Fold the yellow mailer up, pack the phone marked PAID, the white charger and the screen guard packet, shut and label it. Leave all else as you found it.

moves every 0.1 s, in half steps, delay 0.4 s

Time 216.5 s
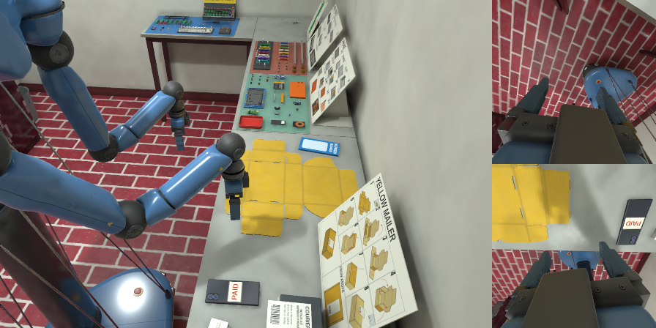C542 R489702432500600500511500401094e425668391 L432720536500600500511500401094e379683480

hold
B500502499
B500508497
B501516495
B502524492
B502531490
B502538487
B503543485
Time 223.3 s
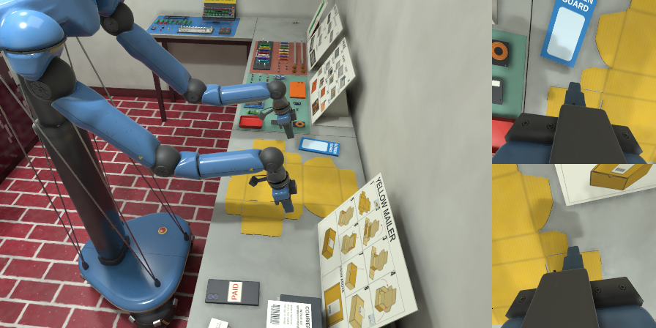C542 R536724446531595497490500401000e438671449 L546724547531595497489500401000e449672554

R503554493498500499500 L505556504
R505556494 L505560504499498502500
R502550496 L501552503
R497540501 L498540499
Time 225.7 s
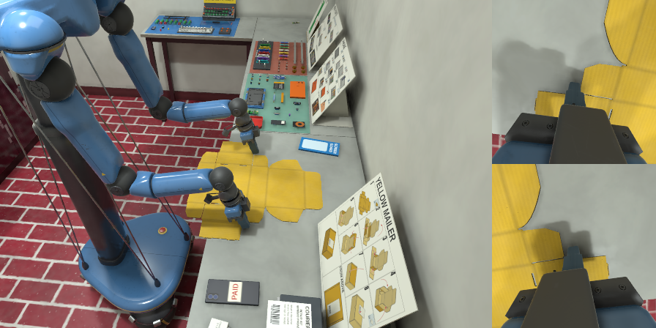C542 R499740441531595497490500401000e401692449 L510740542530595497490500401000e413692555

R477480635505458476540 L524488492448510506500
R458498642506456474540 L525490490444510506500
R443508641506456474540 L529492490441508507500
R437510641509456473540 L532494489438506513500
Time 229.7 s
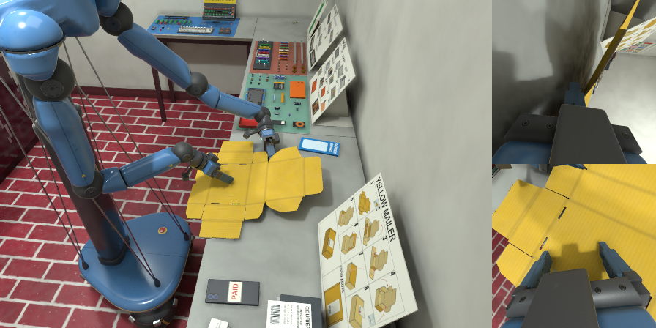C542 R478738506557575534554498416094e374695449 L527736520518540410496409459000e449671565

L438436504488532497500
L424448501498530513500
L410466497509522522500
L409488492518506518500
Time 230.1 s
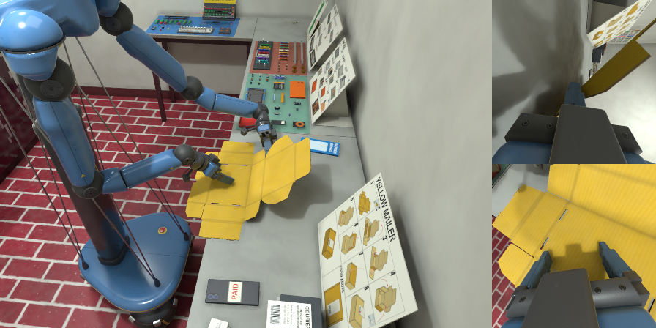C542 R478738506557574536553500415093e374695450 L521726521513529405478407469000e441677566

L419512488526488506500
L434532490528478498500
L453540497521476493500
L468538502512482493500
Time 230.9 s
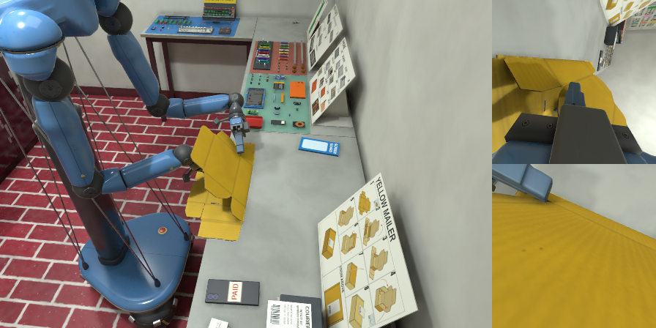C542 R479738506557574536553500415094e374695449 L493723520514549414485415449000e406693560

L547478498481524513500
L561474503474528512500
L576484503474518503500
L597508502482496487500
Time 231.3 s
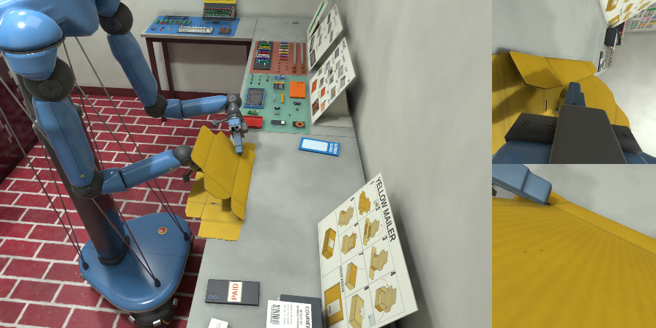C542 R478738506557573536553500415094e373695449 L494722520508545411485412454000e411692561

L605532499489478481500
L589552499503470493500
L567562499513472506500
L538544499509482509500
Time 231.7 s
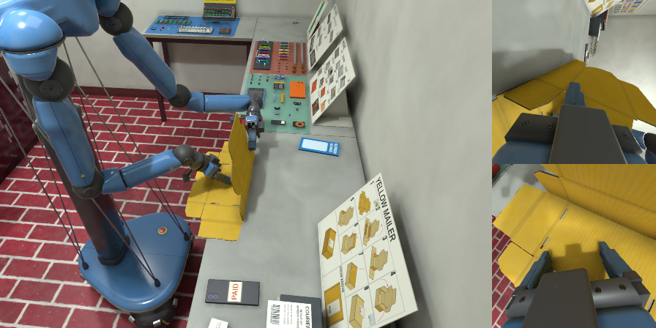C542 R479738506557574536553500415094e373695449 L510719520498529404481406472000e436681565

L518522500506490505500
L508510502
hold
hold
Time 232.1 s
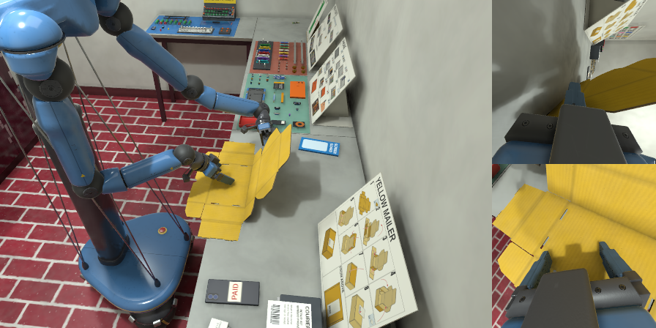C542 R479738506557574536553500415094e374695450 L524729520514531406486407467000e446674566

L503504499500500500500
hold
L504502506502500501500
L507506528508496502500
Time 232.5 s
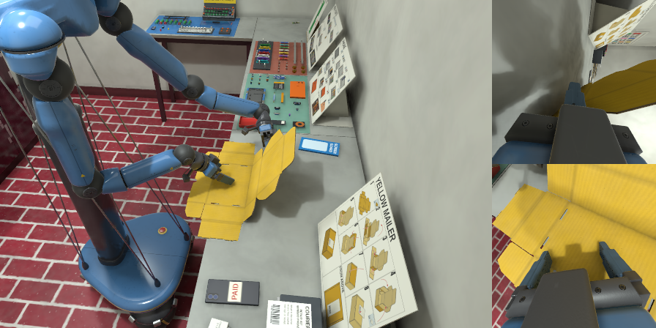C542 R479738506557574536553500415094e374695450 L525730520516533407487407465000e446674566

L510510545517494502500
L501512545519494502500
L488514534519494502500
L472518517519494502500
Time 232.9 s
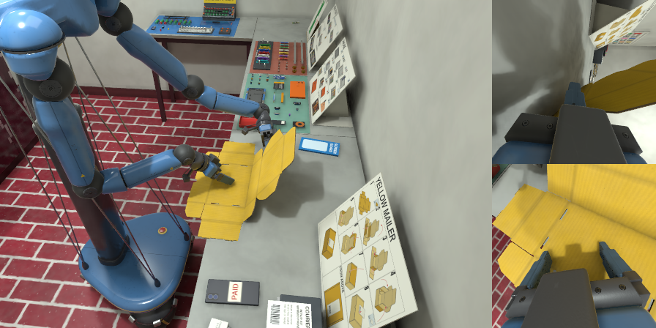C542 R479738506557574536553500415094e374695450 L525730523517535408488408462000e445675566

L460516505519494502500
L456498508515496501500
L452482512512498499500
L444478506511500496500
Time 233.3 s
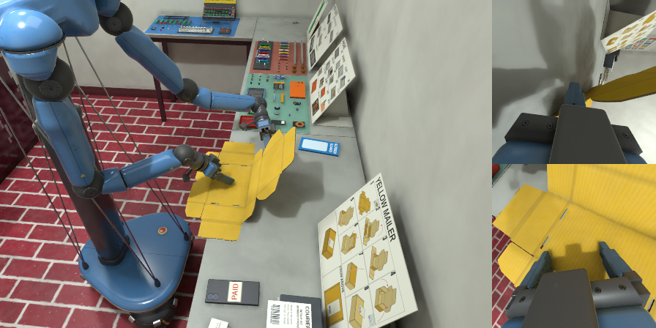C542 R479738506557574536553500415094e374695450 L522733530520549415491415449000e435681567

L441476494513498495500
L439490471515498496500
L442504450517498497500
L458518435517498497500
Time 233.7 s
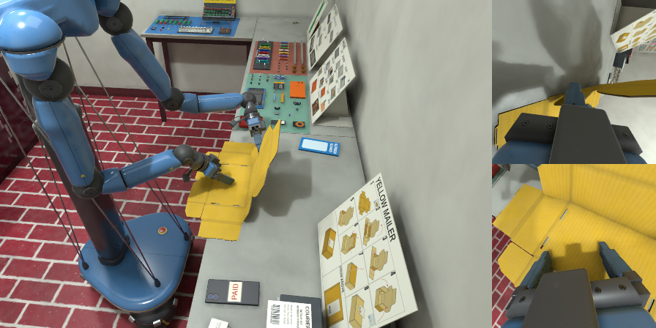C542 R479738506557574536553500415094e374695450 L511729532523557421491421440000e420689564

L477526429516500494500
L497528437515500496500
L513528446515498496500
L523524458513498495500
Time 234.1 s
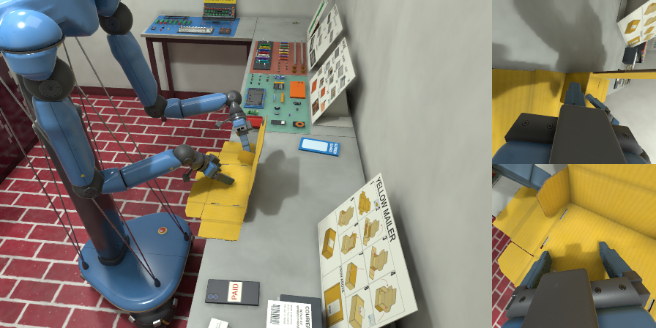C542 R479738506557574536553500415094e374695450 L499729523527566430491430430000e404694559

L526520468511498496500
L523518480
R496518500503500508460 L517516488
R495498496503500508460 L512510494
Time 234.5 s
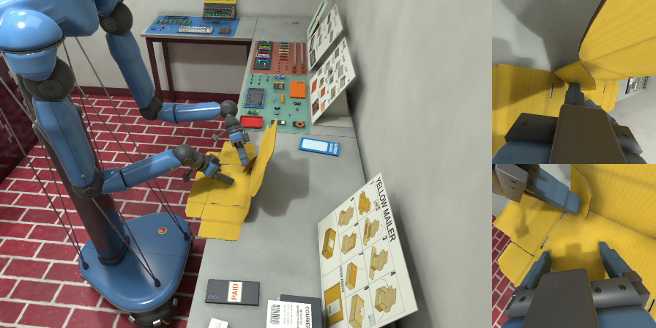C542 R479738506557574536553500415094e374695450 L500734511530573439489439422000e403694556

R495478482506502510460 L502504501
R504474446514512513500 L484482519494502504500
R509484411517522515460 L473456542
R511492399522528515460 L491432565512500499500
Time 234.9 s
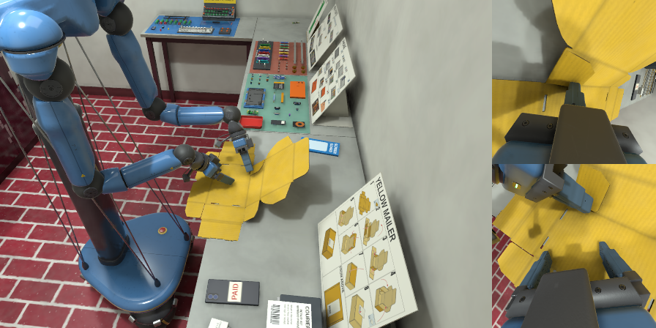C542 R478738505556575536553501416094e373695449 L504737508531574440489441420000e406693555

R511494399522530515460 L506424571529500494540
R513496400523528513460 L477442542522500495540
R515496400523528511460 L447470499512500499540
R515494400524528509469 L455502456522502500540
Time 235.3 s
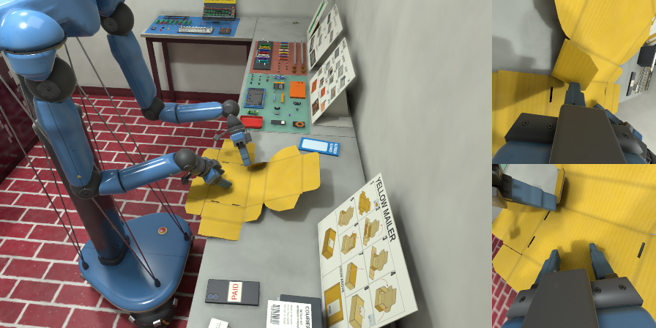C542 R480734489553576538540518410054e371695450 L501729516530575441489441420000e404694557

R515494400525526508500 L478526430536506499540
R520496403525524508500 L494540424541506498540
R531498408526520506500 L499548433545502495540
R545502420528514507500 L503560453546498496529
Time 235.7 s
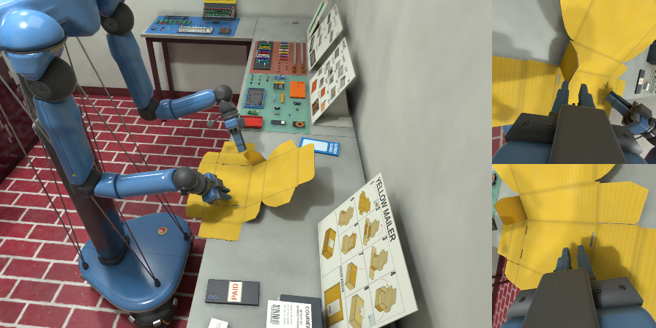C542 R483733467554573541518537409002e372695451 L494721517532583454488456411037e399694556

R558504430529508509500 L503564470544496497500
R568506446532502511500 L502548487526498497500
R570510460535498515500 L499532497
R562512487537494520500 L499526502500500500500
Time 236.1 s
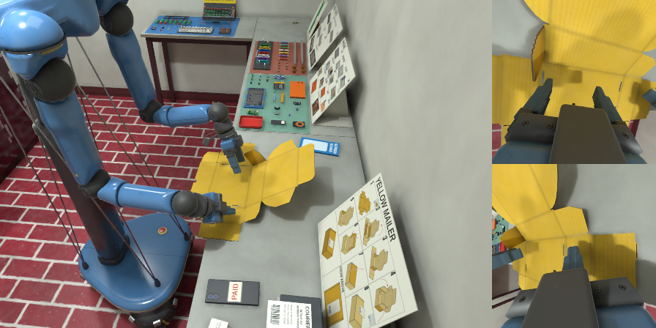C542 R490732447557567548503556417000e382695449 L493732503533593484486488402094e405693549

R549512508536490522500 L499522502
R528512511523492516500 L499526502
R513508504510498507500
R505506503503500504500
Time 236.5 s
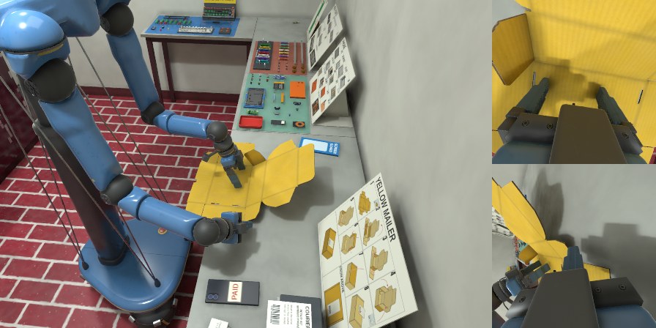C542 R504734439549558565496576435000e405689436 L493739501535594495486500401094e406692547

L499526502
hold
hold
hold
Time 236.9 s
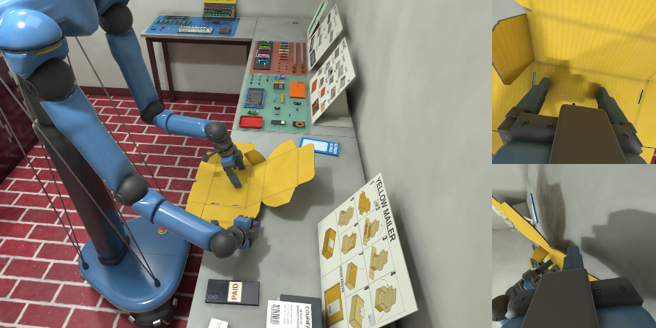C542 R508735441542553574493583444000e414684432 L493739501535593495486500401094e406692547

hold
R507504499
R507506499
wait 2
R510510503
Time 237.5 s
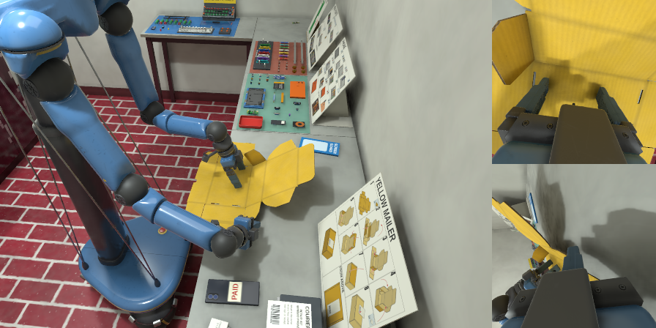C542 R508736441542553573492583444000e415684432 L493739501535593495486500401094e406692547

R514520509
R514516522
R510508534
R508502539
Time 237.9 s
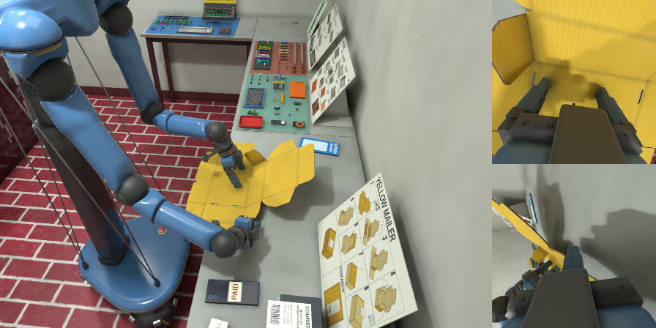C542 R509736441542553573492583444000e416684432 L493739501535593495486500401094e406692547

R502498537
R480474519497500501500
R450454511493498501500
R438454514489500499500
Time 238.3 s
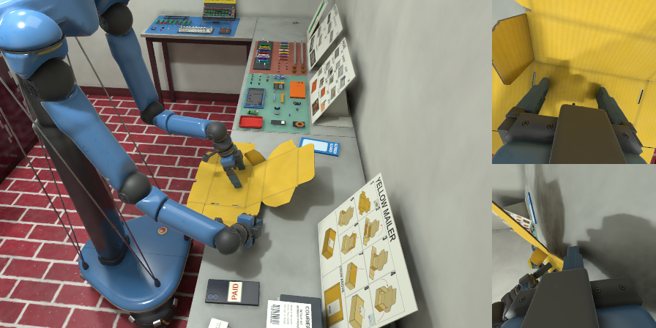C542 R510738448542554573492583444000e416684434 L493739501535594495486500401094e406692547

R440464522485502499500
R449486542482502500500
R458502560482502500500
R474516572484502501500
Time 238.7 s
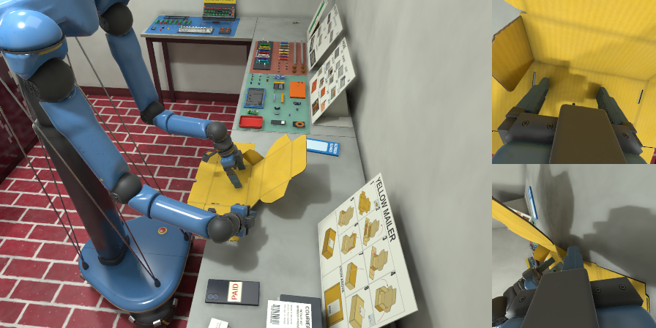C542 R501730451542557570493580440000e403690440 L494739501535594495487500401094e406692547

R492526576484502501500
R511530565484502501500
R525528550487502500500
R532524535487502500500
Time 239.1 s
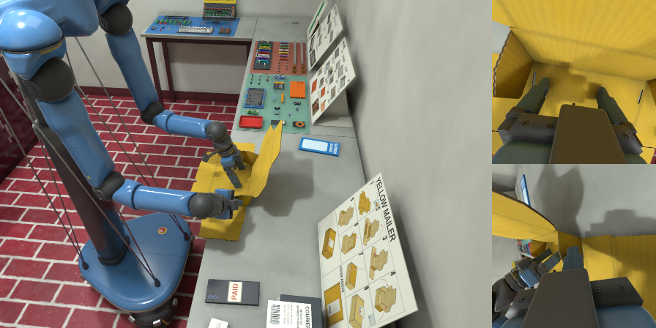C542 R491729462544566561491570430000e389694447 L494739501535593495487500401094e406692547

R534522525488502501500
R531520515493500501500
R523516507
R514512502
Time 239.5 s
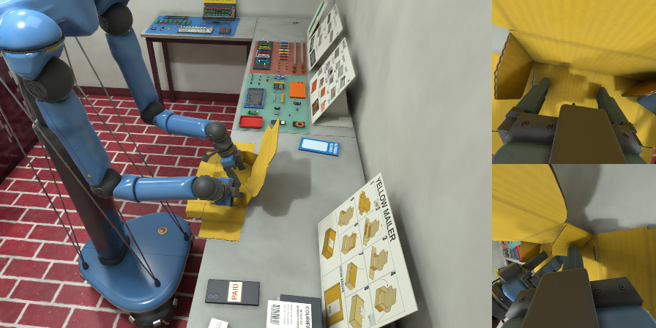C542 R495734474545573552490562422000e389694450 L494739501535593495487500401094e406692547

R508508502
R487488489506500501500
R466464473511498501500
R474440443492498503500
